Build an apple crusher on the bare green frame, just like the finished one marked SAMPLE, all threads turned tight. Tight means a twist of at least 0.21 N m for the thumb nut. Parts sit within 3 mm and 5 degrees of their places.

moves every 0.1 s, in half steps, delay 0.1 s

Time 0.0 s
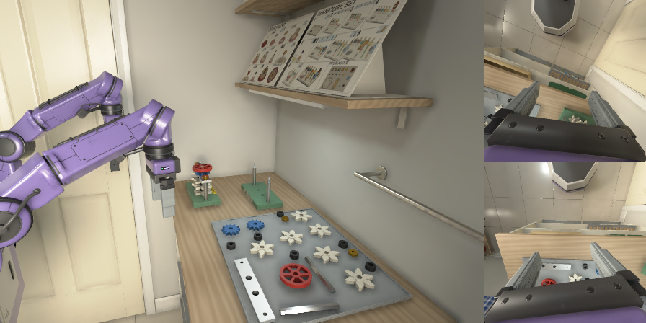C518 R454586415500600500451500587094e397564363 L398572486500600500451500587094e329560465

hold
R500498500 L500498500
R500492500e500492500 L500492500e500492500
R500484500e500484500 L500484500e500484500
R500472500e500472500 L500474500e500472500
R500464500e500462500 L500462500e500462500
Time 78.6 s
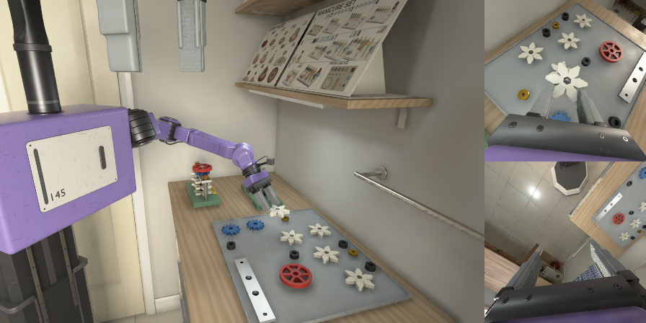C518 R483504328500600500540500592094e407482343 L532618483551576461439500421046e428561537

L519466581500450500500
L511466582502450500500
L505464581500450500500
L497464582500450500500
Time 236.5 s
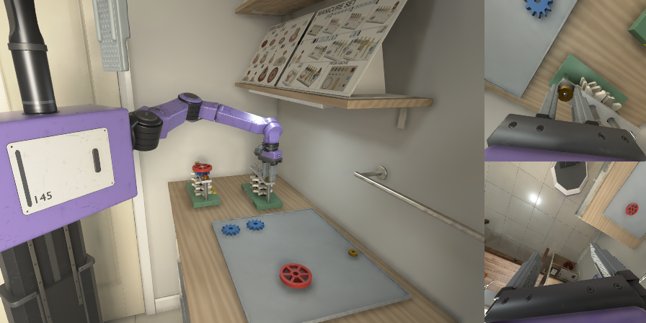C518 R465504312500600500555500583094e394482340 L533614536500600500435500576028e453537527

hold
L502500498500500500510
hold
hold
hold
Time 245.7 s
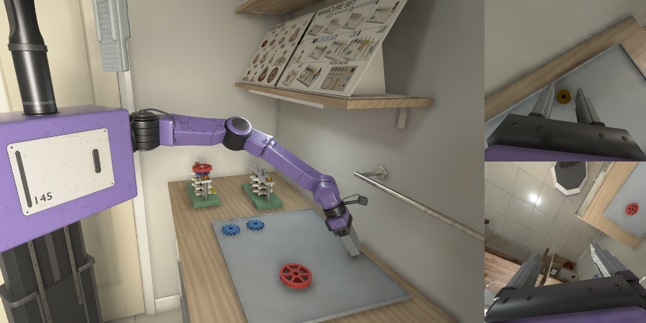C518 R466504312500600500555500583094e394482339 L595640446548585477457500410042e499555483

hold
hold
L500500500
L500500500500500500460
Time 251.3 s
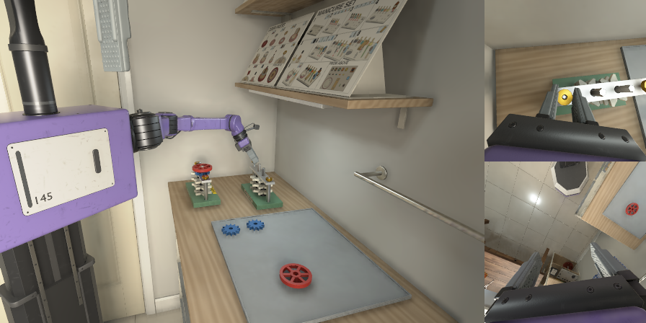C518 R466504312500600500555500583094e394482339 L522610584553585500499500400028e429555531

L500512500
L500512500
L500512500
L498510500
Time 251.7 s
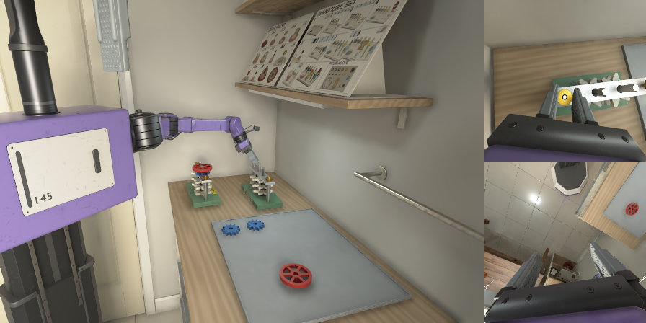C518 R466504312500600500555500583094e394482339 L522612584553585499499500400028e430556530

L498506500
L500500500
hold
hold
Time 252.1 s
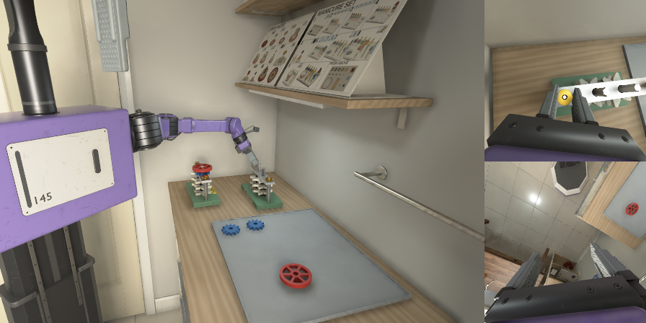C518 R466504312500600500555500583094e394482339 L522612584553585499498500400028e429556530

hold
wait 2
L500500500500500500510
hold
hold
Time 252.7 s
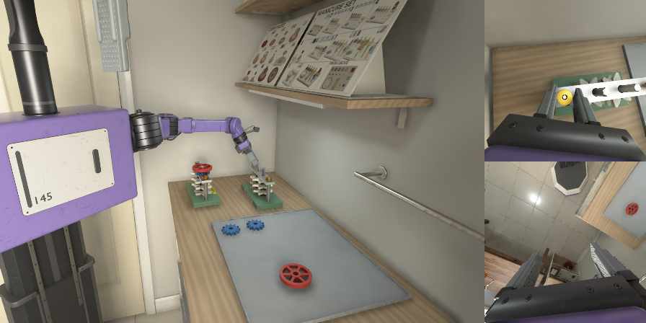C518 R466504312500600500555500583094e394483339 L522612584553585499498500400038e429556530

hold
L498500500502500504500
L498500500500500514500
L496502500501500526500
L496504500500500536500
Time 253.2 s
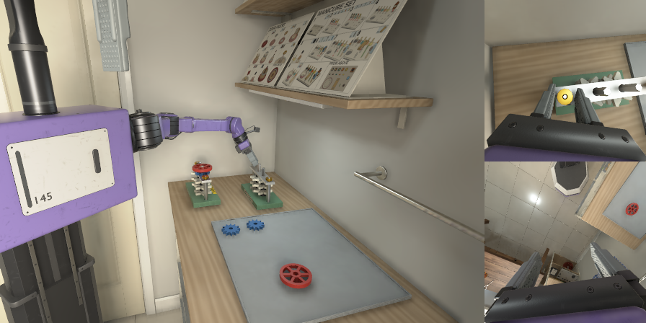C518 R465504312500600500555500583094e394482339 L522612584548588499498500400038e432554531

L494504499501500544500
L494504499500500548500
L494504499500500550500
L494504499500500548500
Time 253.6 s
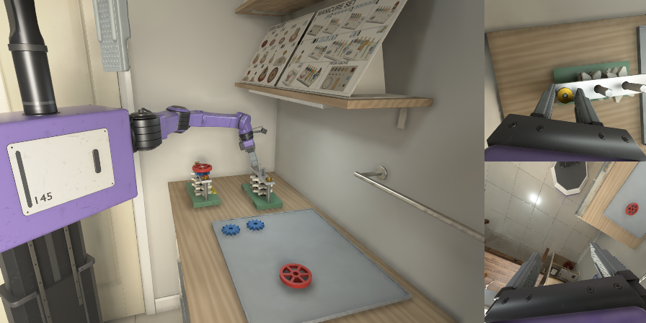C518 R466504312500600500555500583094e394482339 L521613584524597499498500400038e445548530

L494502499501500544500
L494500499502500534500
L496500500501500524500
hold
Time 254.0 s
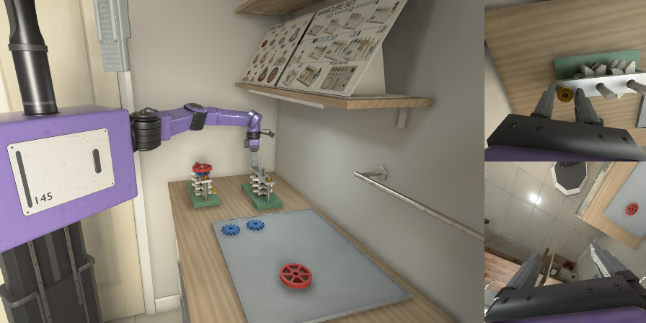C518 R466504312500600500555500583094e394482339 L520613584503600500498500400038e460547525

L498498500501500506500
hold
hold
hold
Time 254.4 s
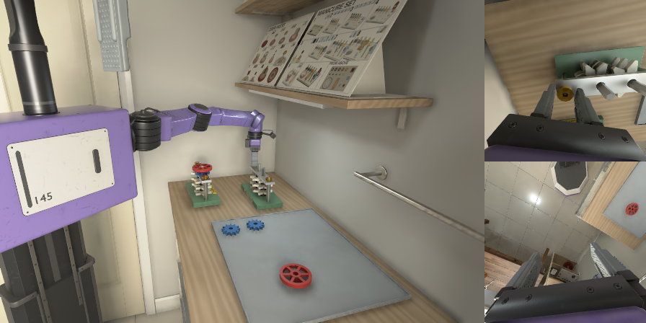C518 R465504312500600500555500583094e394482339 L520613584500600500498500400038e462547525

L500500500500500500486
hold
hold
hold
L500500498500500500494
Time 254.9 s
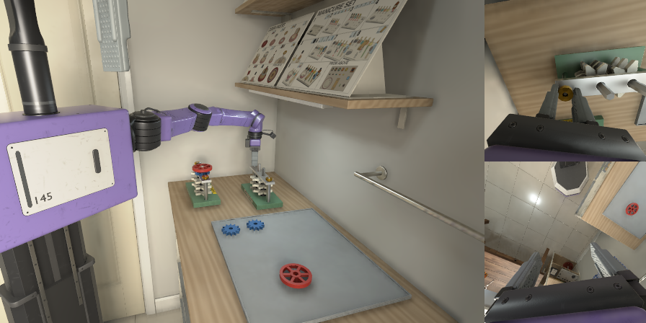C518 R466504312500600500555500583094e394482339 L520613584500600500498500400029e462547524

hold
hold
hold
hold
L500500500500542500500
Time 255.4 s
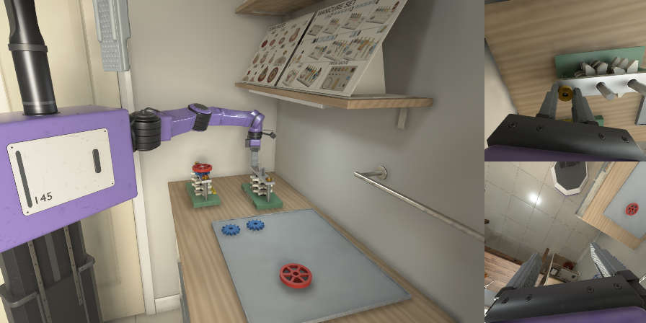C518 R466504312500600500555500583094e394482339 L520613584500600500498500400029e462547525

L500500500500582500500
L500500500500618500500
L500500500500628500500
L500500498500630500500
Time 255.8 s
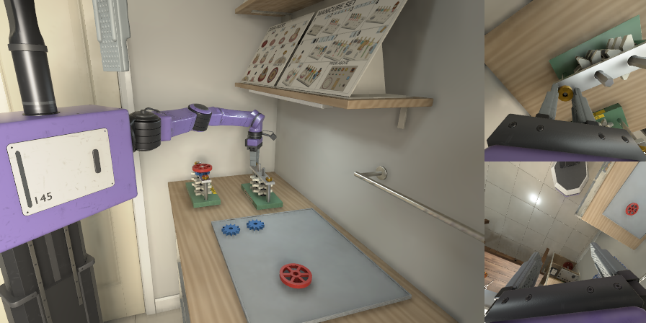C518 R466504312500600500555500583094e394482339 L520613584500600500448500415029e462547524

L500500498500630500500
L500500498500630500500
L500500498500624500500
L500500498500590500500
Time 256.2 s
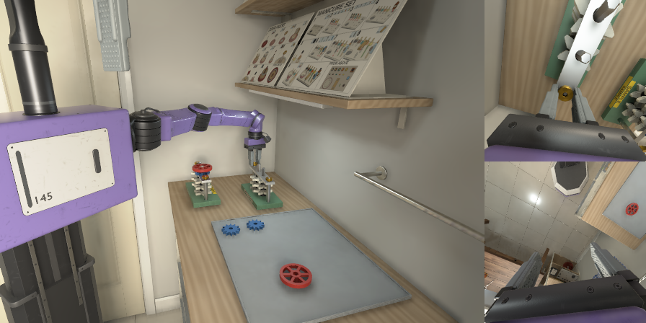C518 R466504312500600500555500583094e394482339 L520613584500600500404500471029e462547525

L500500498500550500510
hold
hold
hold
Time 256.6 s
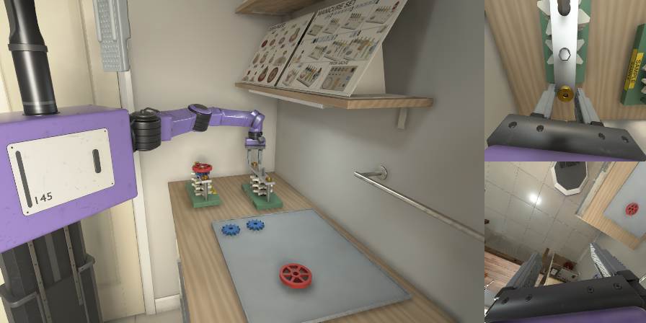C518 R466504312500600500555500583094e394482339 L520613584500600500400500493039e462547525

L498500502500492500500
L498500502500454500500
L500500500500408500500
L500500500500372500500e504498500
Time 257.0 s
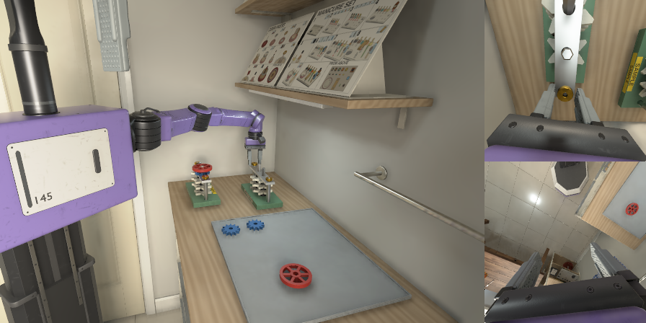C518 R466504312500600500555500583094e394482339 L520613584500600500404500473039e462547525

L500498500500356500500
L500498500500354500500
L500500500500352500500
L500500500500352500500
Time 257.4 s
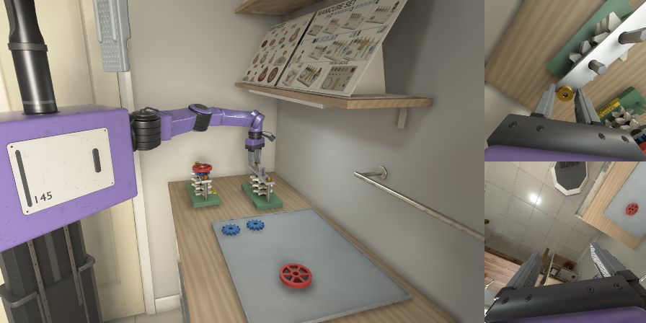C518 R466504312500600500555500583094e394482340 L520613584500600500453500412039e462547524

L500500500500352500500
L500498498500352500500
L500500498500352500500
L498500500500352500500e498496502
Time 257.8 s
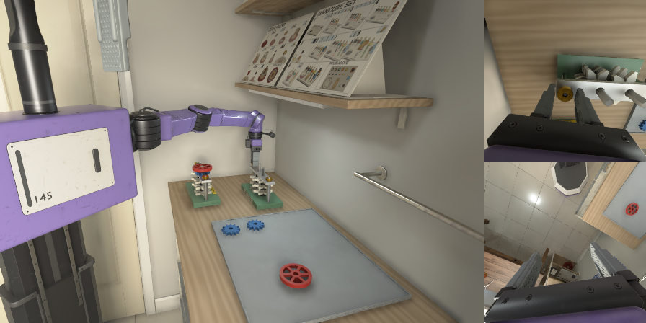C518 R466504312500600500555500583094e394482340 L520613584500600500534500406039e462548524

L498500500500352500500
L500498500500352500500
L500498500500352500500
L500500500500352500500
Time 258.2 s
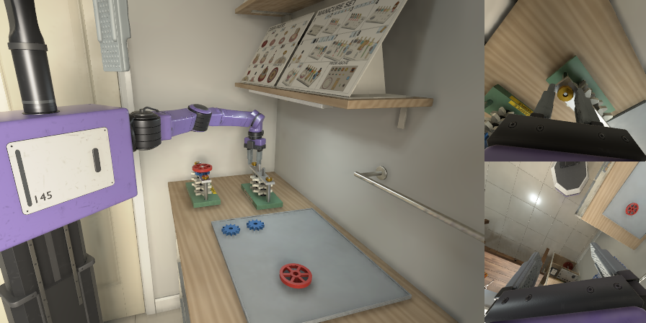C518 R466504312500600500555500583094e393482340 L520613584500600500593500463039e462547524

L500500500500352500500
L500500500500352500500
L500500500500352500500
L498500500500352500500
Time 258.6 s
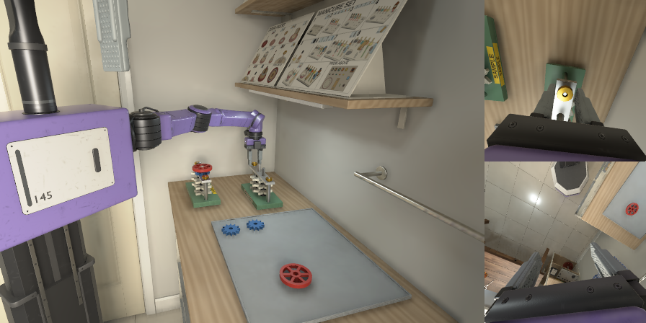C518 R466504312500600500555500583094e393482340 L520613584500600500590500544039e462548524

Re500502500 L498500498500358500500e502496500
L500498498500398500500
L500498500500444500500
L500498500500480500500
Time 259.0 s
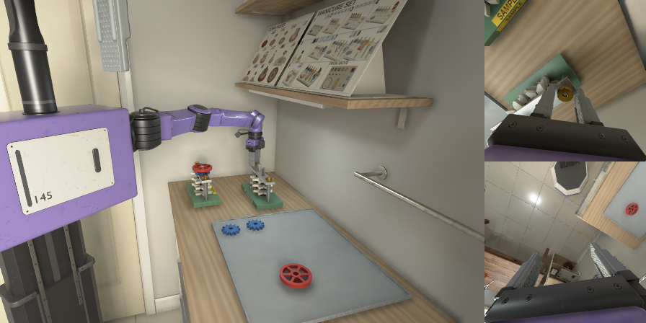C518 R466504312500600500555500583094e393482340 L520613584500600500546500589039e461547525

L500500500500496500485
hold
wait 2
L500500500500500500494
hold
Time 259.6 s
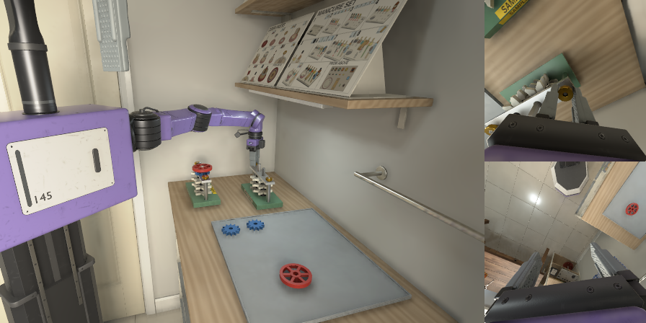C518 R466504312500600500555500583094e394482340 L520613584500600500544500590029e462547524

hold
L500500500500546500500
L500500500500592500500
L500500500500632500500
L500500500500644500500
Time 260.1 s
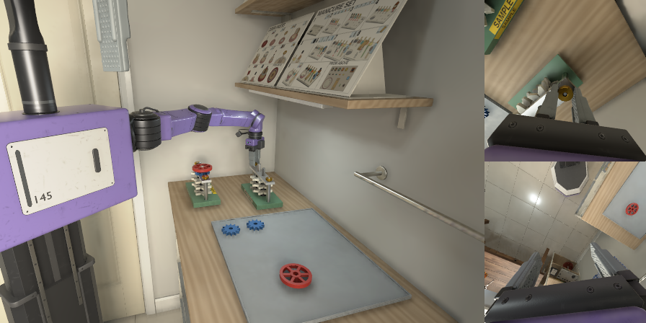C518 R466504312500600500555500583094e393482340 L520613584500600500574500567029e462547524

L500500500500648500500
L500500500500648500500
L500500500500650500500
L500500500500648500500
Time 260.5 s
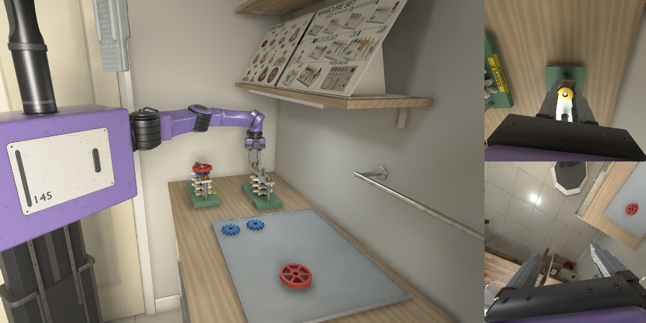C518 R465504312500600500555500583094e393482340 L520613584500600500599500490029e462548524

L500500500500648500500
L500500500500648500500
L500500500500648500500
L500500500500650500500
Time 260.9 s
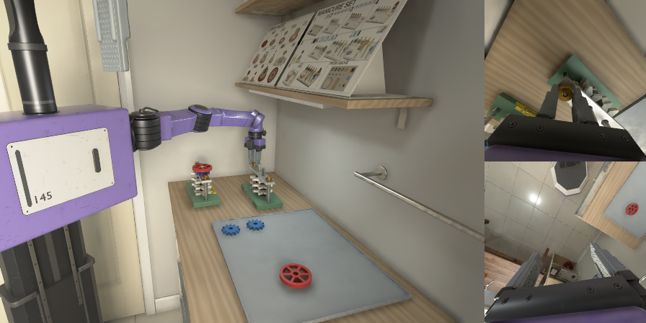C518 R466504312500600500555500583094e393482340 L520613584500600500559500419029e462548524

L500500500500648500500
L500500500500648500500e498494502
L500500500500648500500
L500500500500650500500
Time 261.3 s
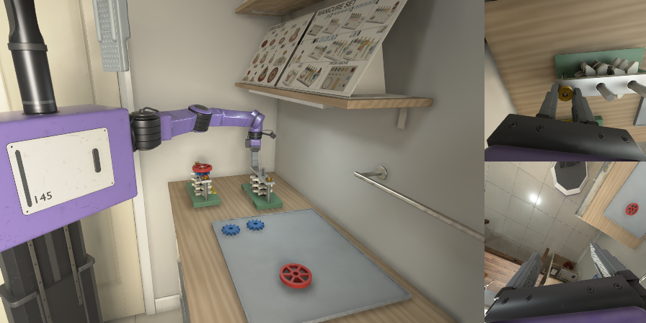C518 R465504312500600500555500583094e394482339 L520613584500600500479500402029e462547524

L500500498500648500500
L500500498500648500500
L500500498500648500500
L500500498500642500500
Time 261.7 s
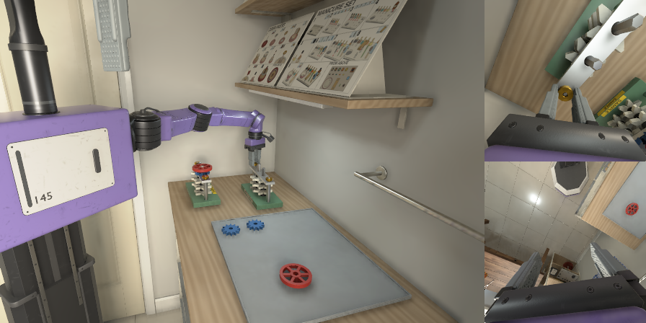C518 R466504312500600500555500583094e394482339 L520613584500600500413500450029e462547524

L500500498500602500500
L500500498500556500510
hold
hold
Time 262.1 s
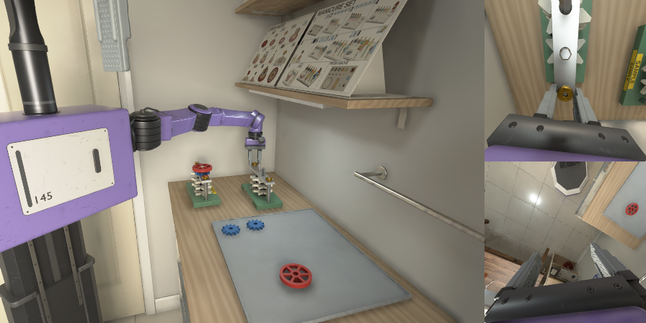C518 R466504312500600500555500583094e394482339 L520614584500600500400500493039e462547525

hold
L498500502500492500500
L498500502500454500500
L500500500500408500500
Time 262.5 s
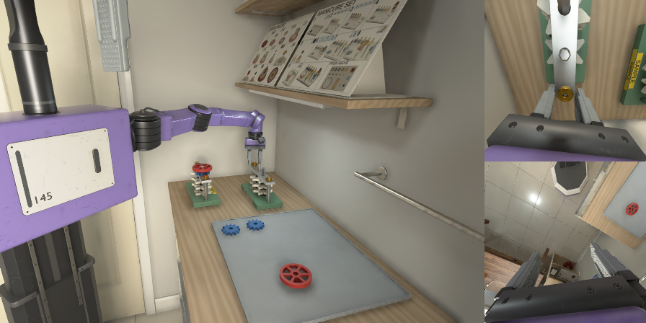C518 R466504312500600500555500583094e394482339 L520614584500600500401500487039e462547525

L500500500500372500500e502496500
L500498500500356500500
L500498500500354500500
L500498500500352500500
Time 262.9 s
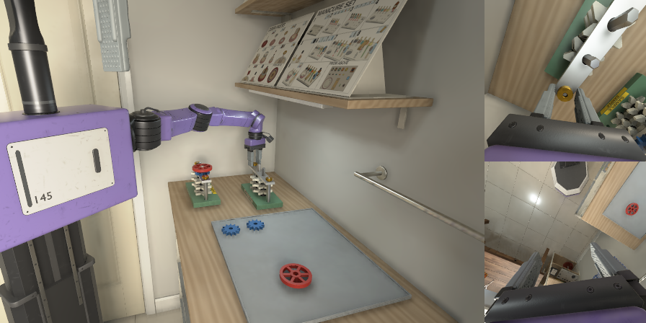C518 R466504312500600500555500583094e394482340 L520613584500600500436500423039e462547524

L500500500500352500500
L500500500500352500500
L500500500500352498500
L498500500500352500500
